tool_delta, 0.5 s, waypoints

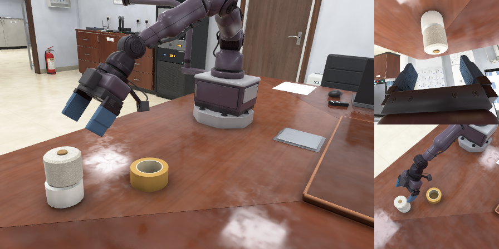R -197 203 517, -45 76 -46, 72 0 -70, 94. Camera 374, 2 36 93, 100 -6 0

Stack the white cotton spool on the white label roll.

R496500481500500500500
